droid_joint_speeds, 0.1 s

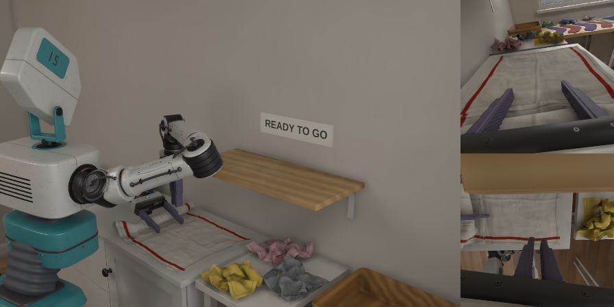R joints 145 66 -123 128 -63 93 79, 320 -280 239, 0 -1 -100, -39 -92 0, 13. L joints 57 18 -75 68 -50 55 -85, 460 -126 63, -22 -91 -35, -97 23 1, 100. Torso joints 301. Base. Camera -827 -1206 839, 81 51 -29, 53 -85 -1

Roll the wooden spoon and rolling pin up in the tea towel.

[0.00, 0.00, 0.00, 0.00, 0.00, 0.00, 0.00, 0.90, 0.00, 0.00, 0.00, 0.01, 0.00, -0.01, 0.01, 0.22, 0.000, 0.000, 0.000, 0.00]
